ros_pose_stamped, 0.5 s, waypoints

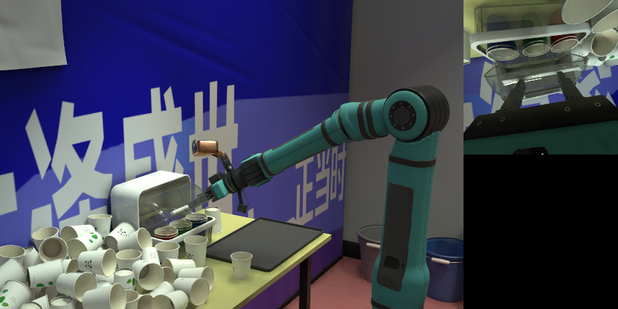R 684 -151 892, 86 8 -50, -9 100 0, 65. Camera -174 1451 1462, 41 -88 -23, -91 -42 0
pose: {position: {x: 0.6844, y: -0.1505, z: 0.8925}, orientation: {x: -0.041, y: 0.866, z: 0.021, w: 0.498}}
gripper: {position: 0.0647}

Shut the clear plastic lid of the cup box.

pose: {position: {x: 0.6607, y: -0.1485, z: 0.8504}, orientation: {x: -0.037, y: 0.822, z: 0.027, w: 0.568}}
